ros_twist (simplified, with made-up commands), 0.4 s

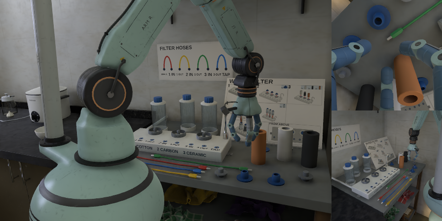R 424 -149 136, 0 1 -100, 74 68 1, 40, tips 0 -31 147, 23 14 147, -23 14 147. Base. Camera -372 -605 495, 66 70 -27, 71 -70 -6

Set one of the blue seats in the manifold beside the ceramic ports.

twist: {linear: {x: 0.039, y: -0.194, z: -0.132}, angular: {x: 0.00, y: 0.00, z: -0.39}}
gripper: {position: 0.030}
thumb: {thumb_x: 0.000, thumb_y: 0.014, thumb_z: 0.000}
index: {index_x: 0.001, index_y: 0.000, index_z: 0.000}
middle: {middle_x: 0.000, middle_y: 0.000, middle_z: 0.001}
cmd_vel: {linear: {x: 0.000, y: 0.000}, angular: {z: 0.000}}
